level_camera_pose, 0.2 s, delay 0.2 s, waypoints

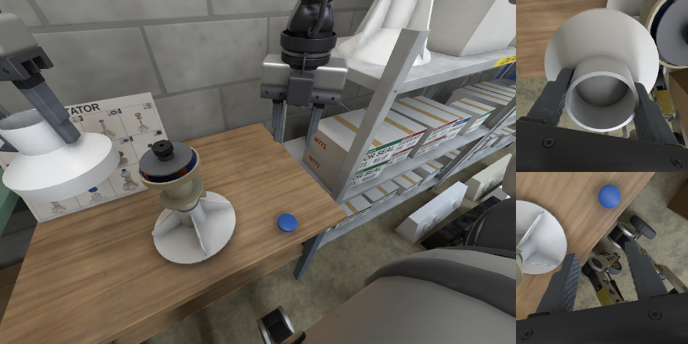R 63 196 288, 0 100 1, 97 0 -22, 46. L -288 143 213, 0 100 0, 99 0 12, 58. Base. Camera 517, 0 71 71, 100 0 0
R516549322500600501597500478046 L428536303500600500599500512058 B500500500

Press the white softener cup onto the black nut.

R516549322500600501597500477046 L446520316500600499573501568047
